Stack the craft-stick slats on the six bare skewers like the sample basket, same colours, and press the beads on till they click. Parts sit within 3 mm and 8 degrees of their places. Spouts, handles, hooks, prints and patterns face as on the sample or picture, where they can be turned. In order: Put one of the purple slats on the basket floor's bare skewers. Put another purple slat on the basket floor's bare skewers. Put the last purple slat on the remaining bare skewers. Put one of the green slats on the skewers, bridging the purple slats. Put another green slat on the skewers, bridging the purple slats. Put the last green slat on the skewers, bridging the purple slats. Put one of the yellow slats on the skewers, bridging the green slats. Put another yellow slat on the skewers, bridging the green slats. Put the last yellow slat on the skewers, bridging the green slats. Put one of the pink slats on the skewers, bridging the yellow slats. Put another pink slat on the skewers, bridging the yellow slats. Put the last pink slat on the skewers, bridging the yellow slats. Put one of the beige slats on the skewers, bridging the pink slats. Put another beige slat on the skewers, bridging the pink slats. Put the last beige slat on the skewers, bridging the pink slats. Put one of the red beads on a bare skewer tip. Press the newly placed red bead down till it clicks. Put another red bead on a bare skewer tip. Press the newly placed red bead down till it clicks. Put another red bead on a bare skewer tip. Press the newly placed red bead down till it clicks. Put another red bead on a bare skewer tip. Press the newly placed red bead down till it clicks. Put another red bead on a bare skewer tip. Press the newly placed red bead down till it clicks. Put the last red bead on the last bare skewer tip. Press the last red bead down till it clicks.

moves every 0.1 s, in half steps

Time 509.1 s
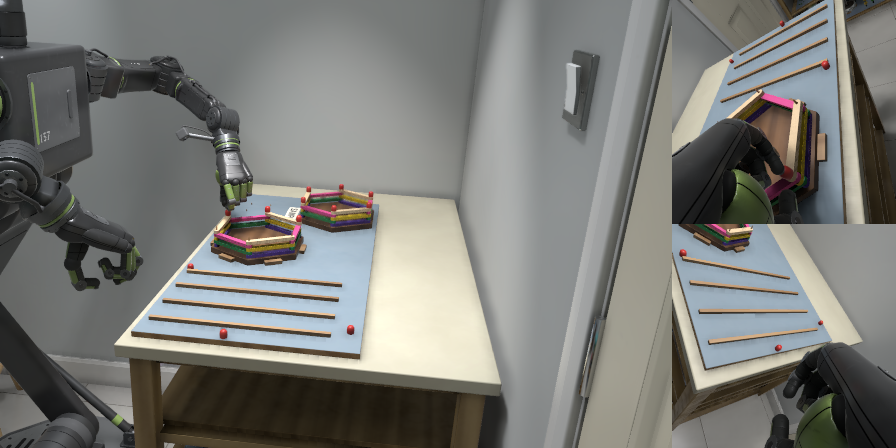C521 R421611455501600500583499556008t518530607i518564608m507543574r490540566l479539560e332551417 L442628601500600500460500592007t518470606i518438606m506457574r490459564l478460558e386560679

L498524504r500501501
L498526506l501501501
L495526508502500502500i499497505
L495524508i499496506
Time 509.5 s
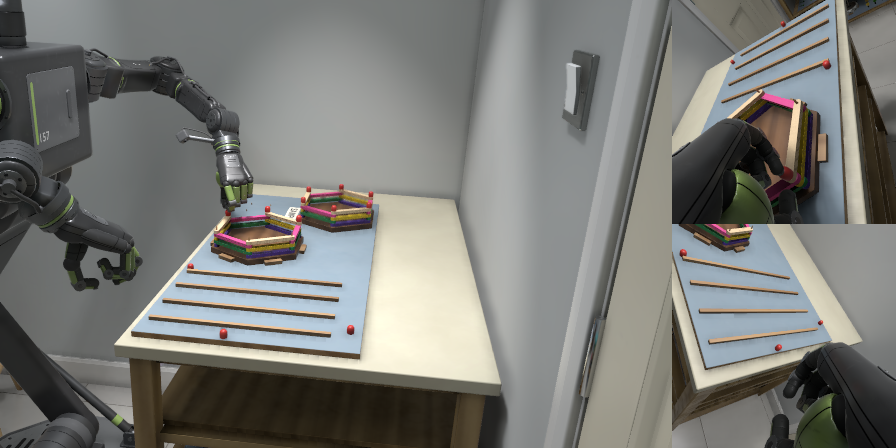C521 R421611455501600500583499556008t518530607i518564608m507543574r490540566l479539560e332551417 L442629601501600499460502592006t518469606i519439603m506457574r490460566l479461559e386561679

Li498495508
Li498494508
R504498504 L495520508i498493509
R509500515 L495510510i498492509
R518502531500502500500 L495496508i498492509
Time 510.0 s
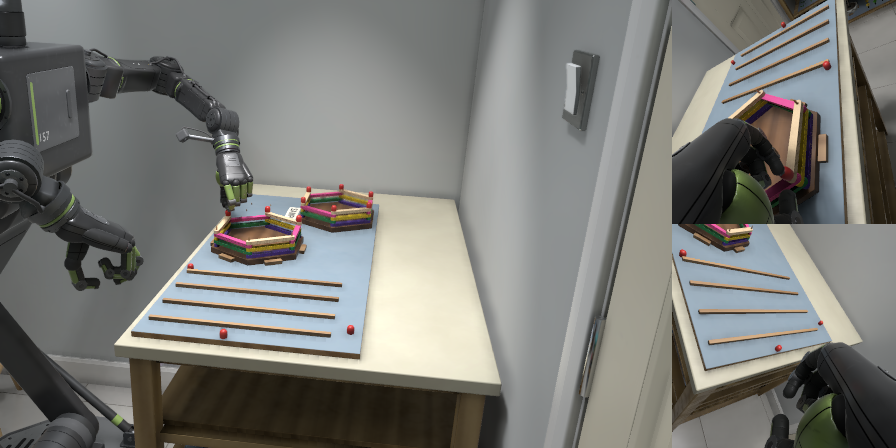C521 R422611456501600500583499556008t518530607i518564608m507543574r490540566l479539560e333551417 L442628601501600499460501592007t518469606i518438606m506457574r490460566l479461559e386560679

R532504557500504500500 L498492506i498492508
R540508581500504502500 L500484504
R543512594500506500500 L501466512
R538516597500506500500 L502446524i500499499
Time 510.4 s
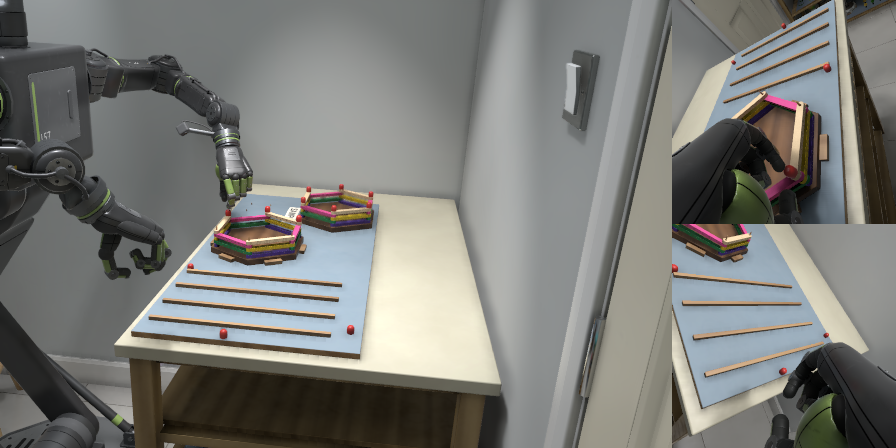C521 R429613472501600500585500553008t518530607i518564608m507543574r490540566l479539560e347556416 L442624603499600500460500592011t518469606i516431614m506457574r490460566l479461559e384559679

R530520599500506500500 L504440548i501505495
R524522600500506498500 L506444571i501506494
R520526600500506498500 L507454583i501504496
R516530602500506500500e602538534 L507462585
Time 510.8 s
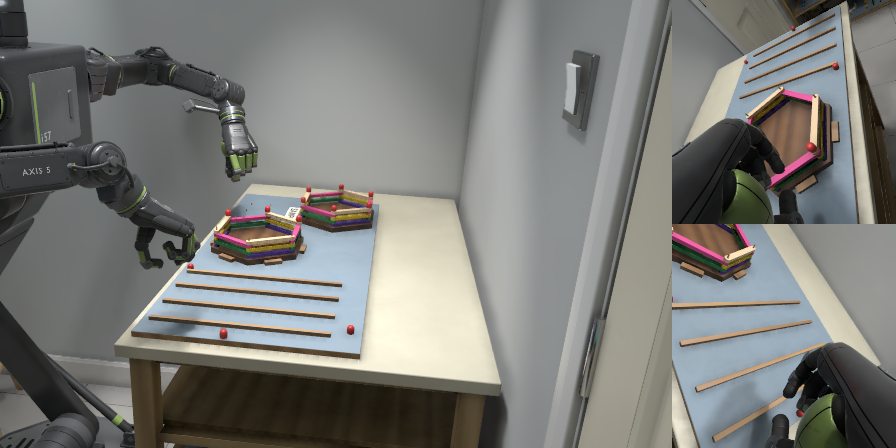C521 R436618493501600500587500550008t518530607i518564608m507543574r490540566l479539560e369564419 L443613616500600500460500592008t518470606i517436608m506457574r490460566l479461559e375555682

R510534601500506500500 L508474577
R506534601500506498500 L507484565r500500501
R498536602502506500500 L504494546
R492536602500506500500 L500502526
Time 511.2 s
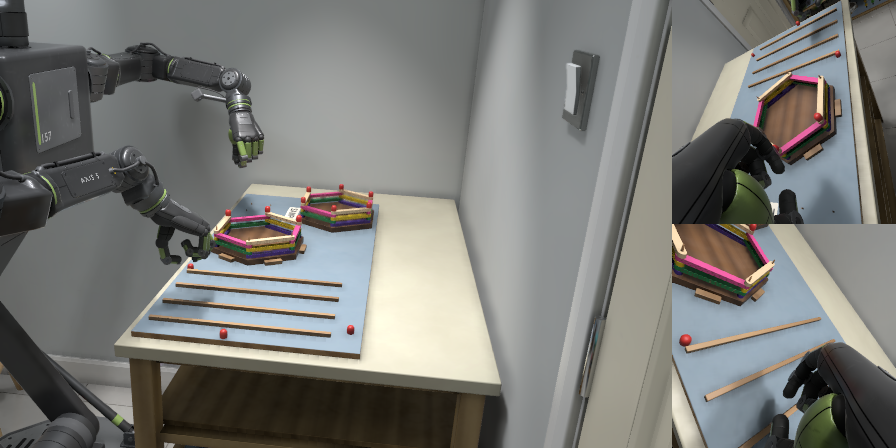C521 R437626515500600500589500546008t518530607i518564608m507543574r490540566l479539560e390575431 L445609631499600500460500592008t518469606i518436608m506457574r490460566l479461559e370553683

R486536603500506498500 L497508512
R484534603500506498500e565556589 L498512502
R480530595500506500500e553548587 L498510498
R480524579500504500500e540540577 L498504498
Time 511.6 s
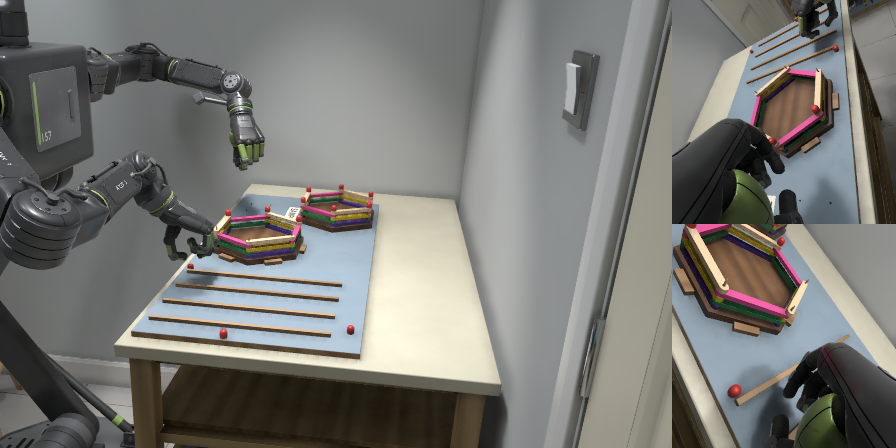C521 R435633534501600499590500543008t518530607i518564608m507543574r490540566l479539560e404587450 L445611632499600500460500592008t518469606i518436608m506457574r490460566l479461559e370553683

R482516555 L498500498
R487508533502502498500
R493502513
R496502504500500500500
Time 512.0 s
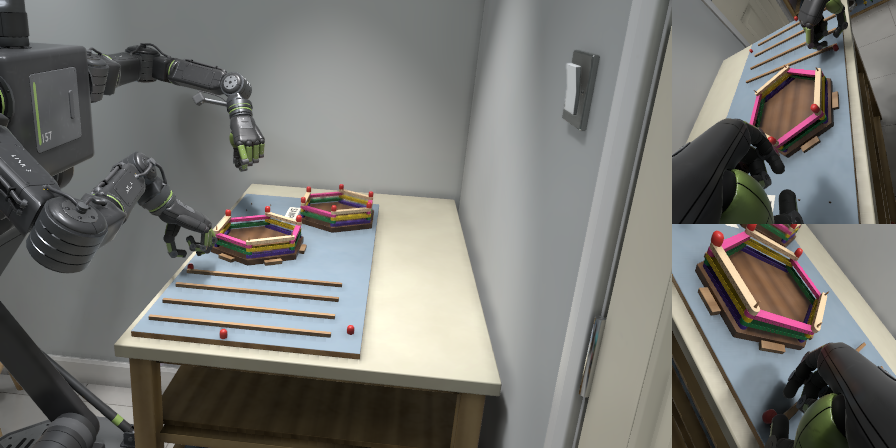C521 R432636546501600500591499541008t518530607i518564608m507543574r490540566l479539560e407592458 L445612632499600500460500592008t518469606i518436608m506457574r490460566l479461559e370553683

hold
R498498498
hold
hold
R498498496
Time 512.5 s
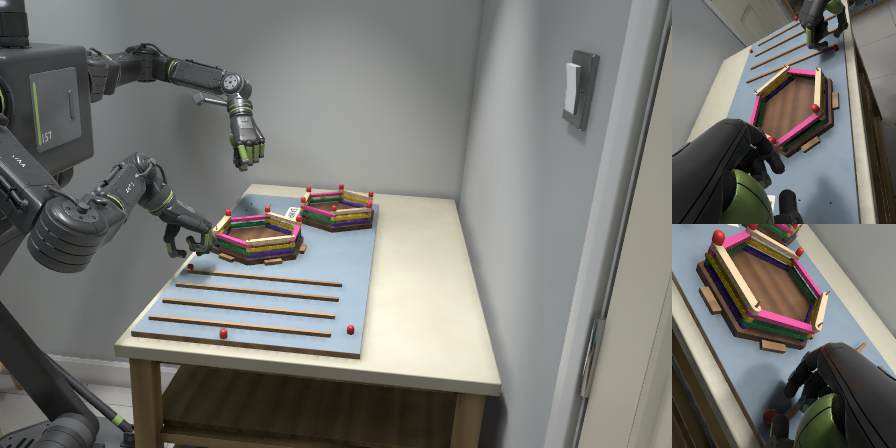C521 R432637546501600500591499541008t518530607i518564608m507543574r490540566l479539560e407592458 L445612632499600500460500592008t518469606i518436608m506457574r490460566l479461559e370553683

R498498494 L496498496
hold
hold
hold
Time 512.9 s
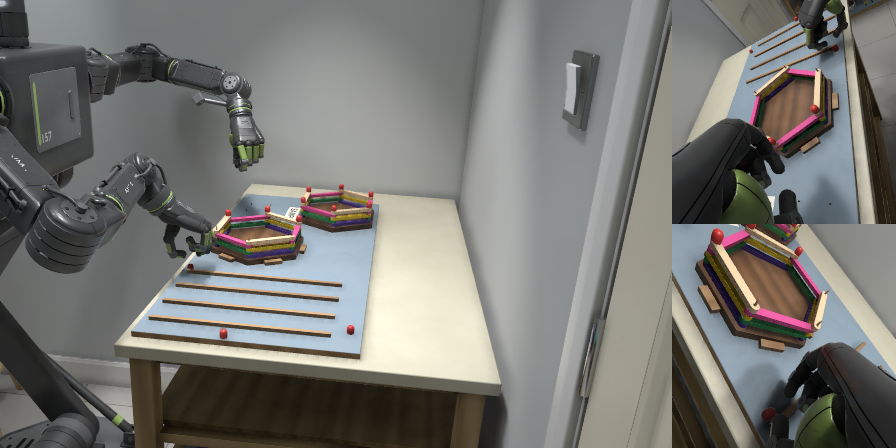C521 R432637545501600500591499541008t518530607i518564608m507543574r490540566l479539560e407591458 L445612632499600500460500592008t518469606i518436608m506457574r490460566l479461559e370553683

R498510498
R496522498
R496526498
R498522498
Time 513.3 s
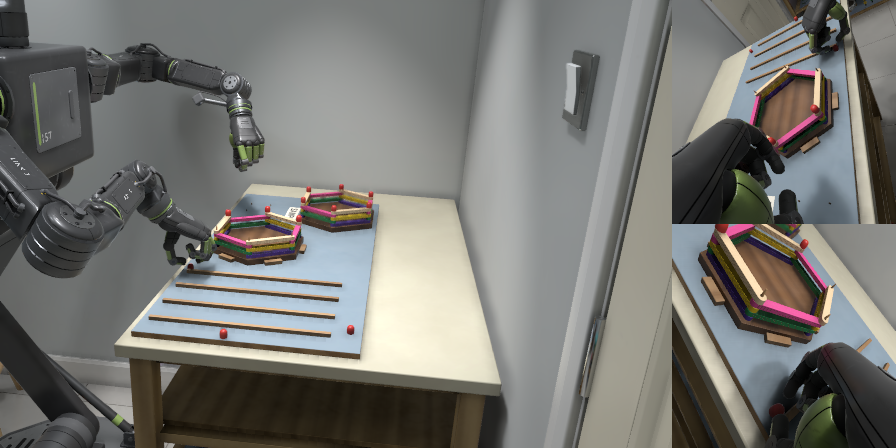C521 R432641545501600500591500541008t518530607i518564608m507543574r490540566l479539560e405593458 L445612632499600500460500592008t518469606i518436608m506457574r490460566l479461559e370553683

R498516498
R498510498
R498504500
hold
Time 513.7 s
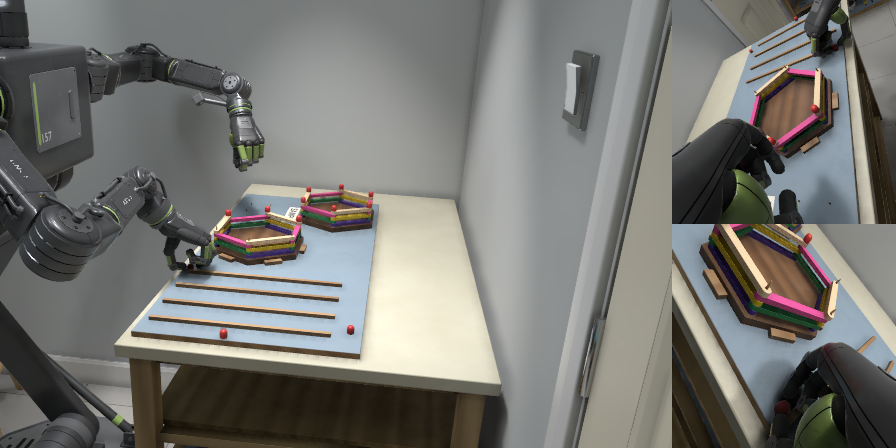C521 R432643545501600500591500541008t518530607i518564608m507543574r490540566l479539560e404595458 L445612632499600500460500592008t518469606i518436608m506457574r490460566l479461559e370553683

hold
Rt500505500i501495500
hold
Ri501495500
Rt500502500i500495500
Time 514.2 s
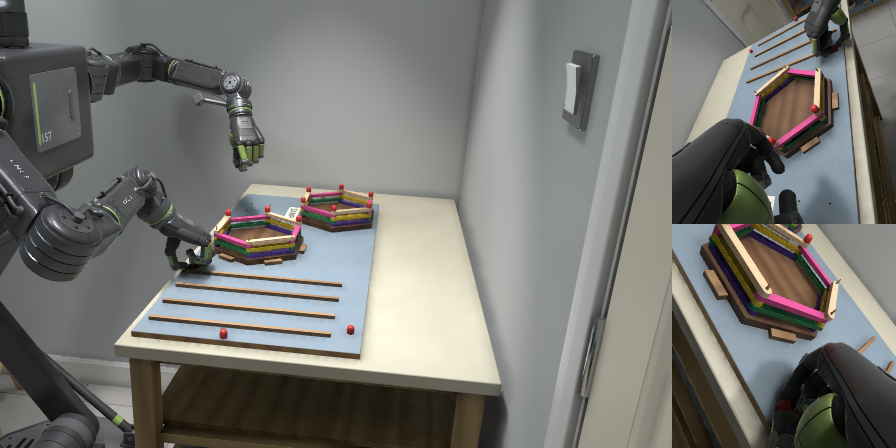C521 R432643545501600500591500541002t518534607i519559608m507543574r490540566l479539560e404595458 L445612632499600500460500592008t518469606i518436608m506457574r490460566l479461559e370553683

Rt500498499i500499499
Rt500500498i500497498m500500498r500501498l500500499
Rt501503497i501497497m500500497r500500497l500500497
Rm500500497
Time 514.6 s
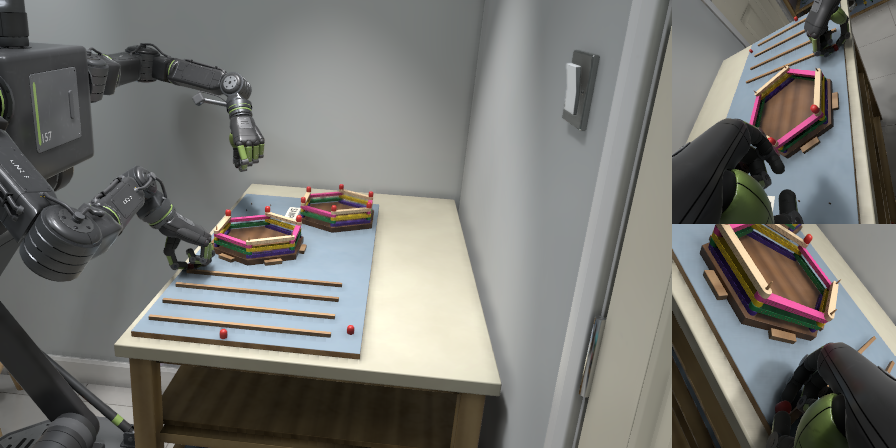C521 R432643545501600500591500541002t518534605i519557607m507543573r490540565l479539559e404595458 L445612632499600500460500592008t518469606i518436608m506457574r490460566l479461559e370553683

Rt500504499i500496499m500500497r500500497
Ri500496499m500500497r500500497l501501498
Rm500500497l501501498
Ri501496498m500500497r500500497l501501498
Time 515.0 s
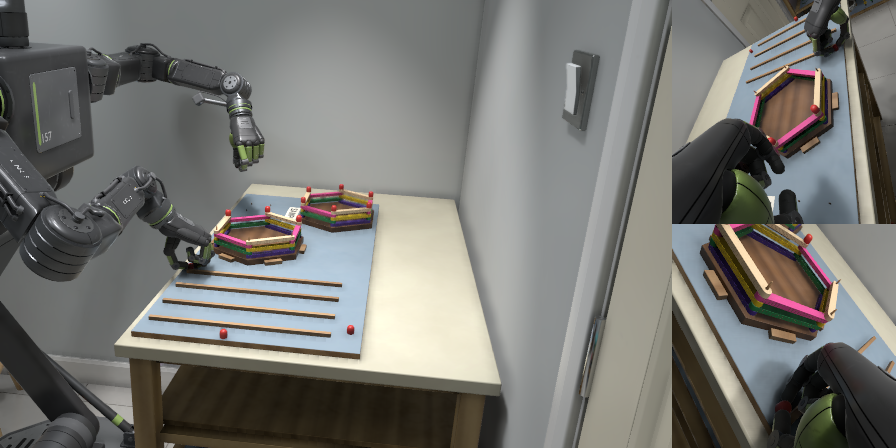C521 R432643545501600500591500541001t518534606i518557608m507543569r490540561l479540555e404595458 L445612632499600500460500592008t518469606i518436608m506457574r490460566l479461559e370553683

R500490504m500500497l500500498
R503482512t500502499m500500497r500501498l500500498
R508466527i500497499m500501498l500501498
R511452537l500501499e535480541
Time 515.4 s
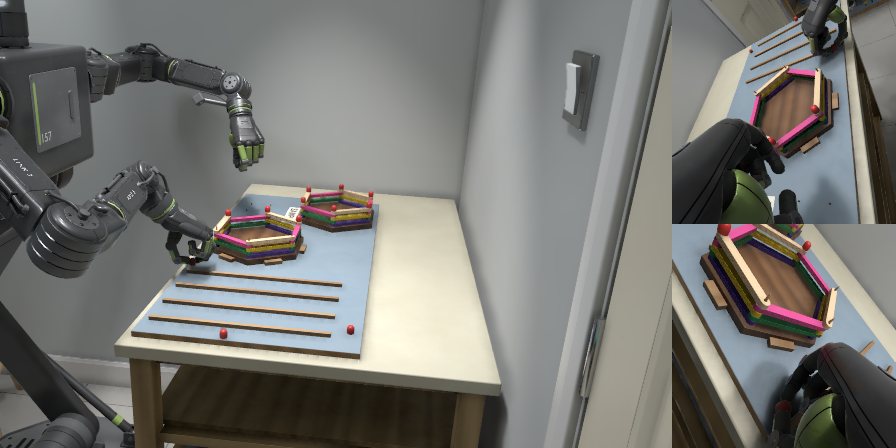C521 R433640548501600500591499541001t518534606i519557608m507544565r491541559l479540553e407594461 L445612632499600500460500592008t518469606i518436608m506457574r490460566l479461559e370553683

R513446543t500501500m500500501r499501500e538476549
R514446545l500500501e536476551
R514452545m500500502
R514458545r500500501l500499501
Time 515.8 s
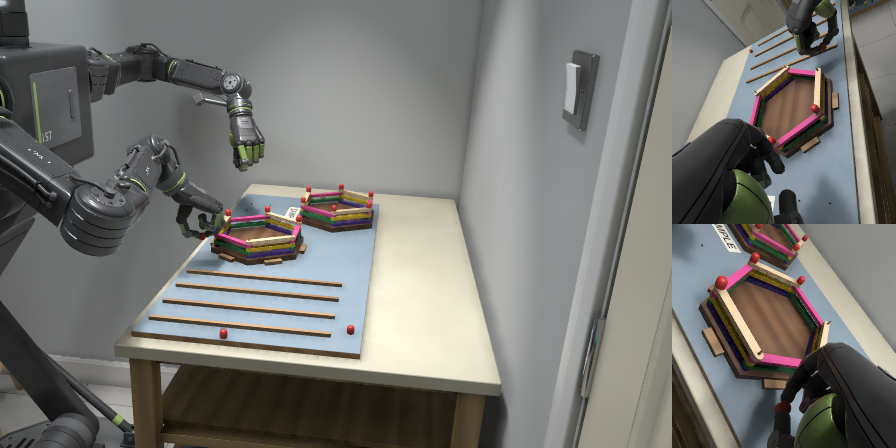C521 R436630557501600500591499541002t517534606i518557608m507544566r490541559l479541553e414589471 L445612632499600500460500592008t518469606i518436608m506457574r490460566l479461559e370553683

R514466545
R512472545
R513480541m500500501l501500501
R509488535
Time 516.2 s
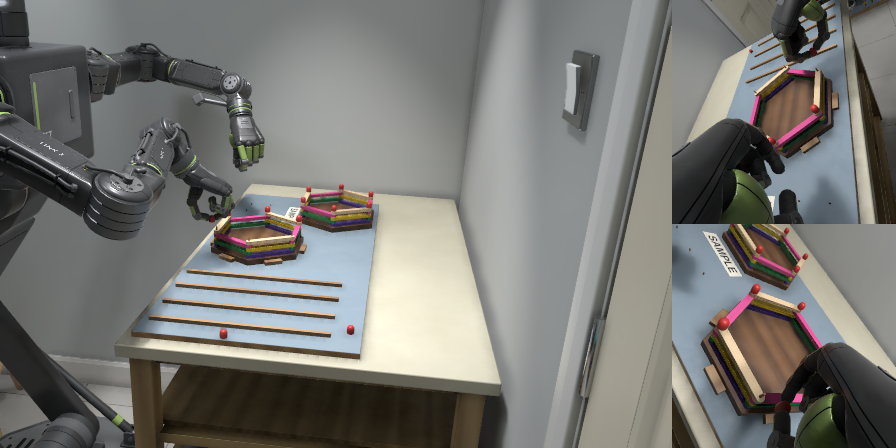C521 R439624567501600499591500541002t517534606i518557608m507544567r490541560l478540554e418587482 L445612632499600500460500592008t518469606i518436608m506457574r490460566l479461559e370553683

R506496523 L498496498
R503502514
R502510506
R498512500
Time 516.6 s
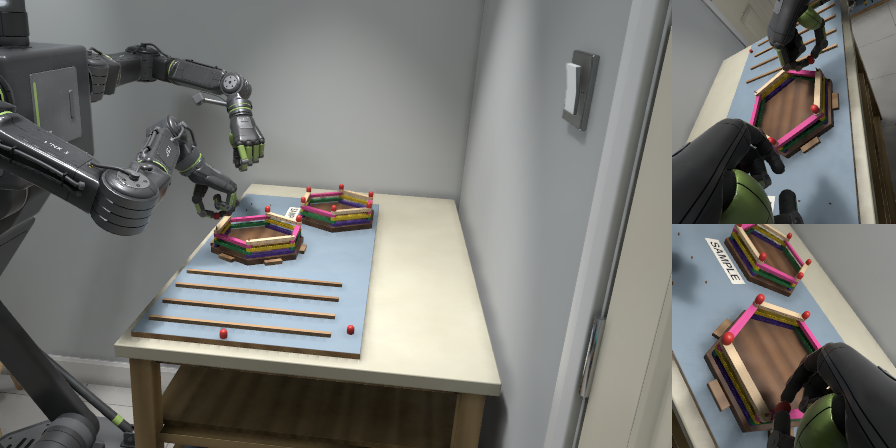C521 R441624572501600499591500541002t517534606i518557608m507544568r490541560l479540555e419587485 L445612632499600500460500592008t518469606i518436608m506457574r490460566l479461559e370553683

R498510498
R498506498
hold
hold
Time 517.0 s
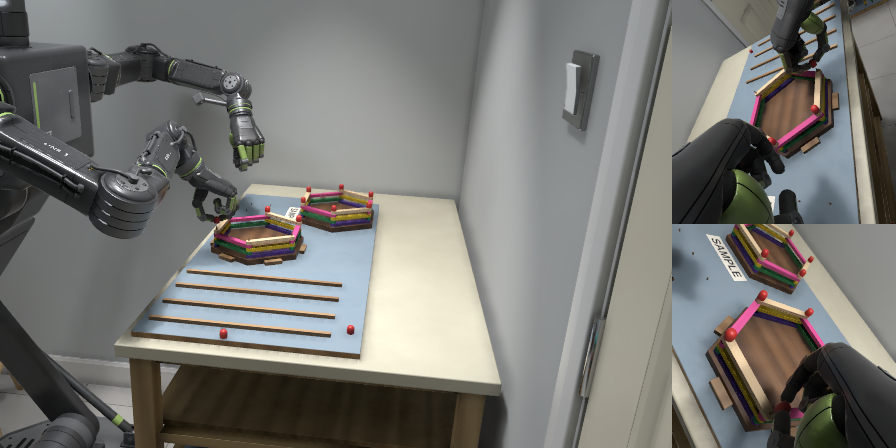C521 R441626572501600500591499541002t517534606i518557608m507544568r490541560l479540555e418588485 L445612632499600500460500592008t518469606i518436608m506457574r490460566l479461559e370553683

hold
R498500498496500498500
R496504498494500496500
R496504500
R498504500
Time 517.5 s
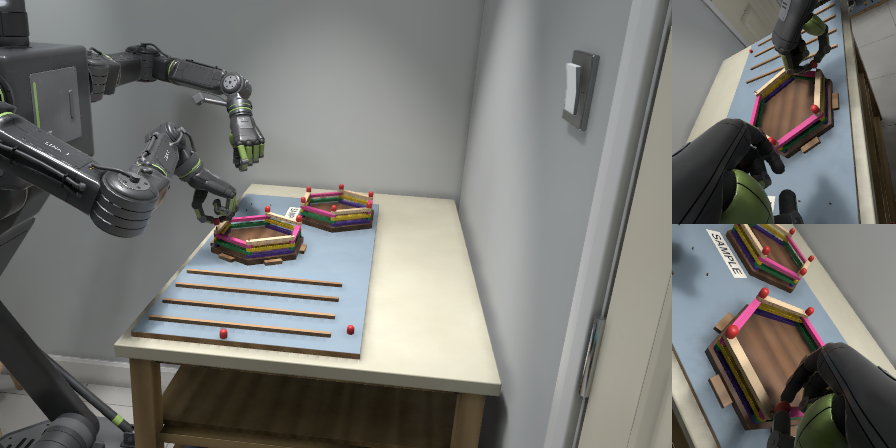C521 R441627572503600497591499541002t517534606i518557608m507544568r490541560l479540555e419588486 L445612632499600500460500592008t518469606i518436608m506457574r490460566l479461559e370553683

R498504498
R498506498
R498506498
R498508498
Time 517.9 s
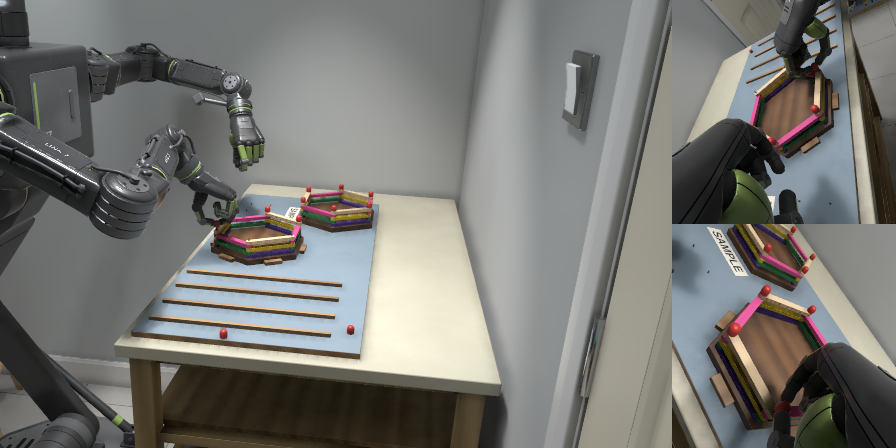C521 R441628572503600497591499541002t517534606i518557608m507544568r490541560l479540555e418589486 L445612632499600500460500592008t518469606i518436608m506457574r490460566l479461559e370553683

Re502496504
hold
hold
hold
Rt500501499i500499499
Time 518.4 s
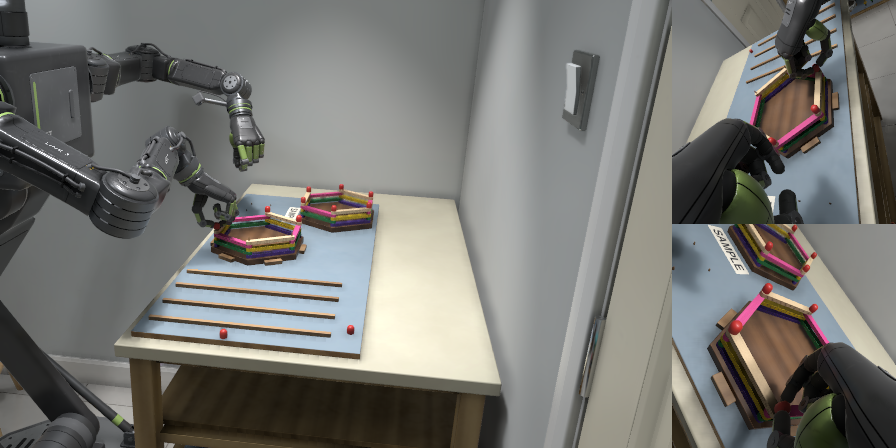C521 R441629572503600497591499541002t517534606i518557608m507544568r490541560l479540555e418588486 L445612632499600500460500592008t518469606i518436608m506457574r490460566l479461559e370553683

R498494498t499500500i500499500
R496490498t500498500i500502500
R496488498t500495500i499504500
R490486495t500495500i499505499
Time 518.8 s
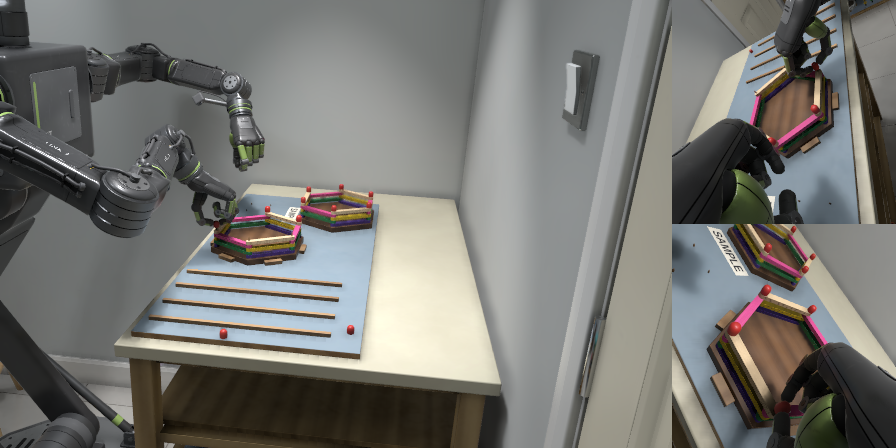C521 R441628572503600497591499541005t517532606i518559608m507544568r490541560l479540555e419588486 L445612632499600500460500592008t518469606i518436608m506457574r490460566l479461559e370553683

R487486493502500500500t500498500i499505500m500500501r500500501l500500501
R483490491504500502500m500499503r500499503l500499502
R481494490i500501500m500499505r500498503l500498503
R485500493502500502500r500499503
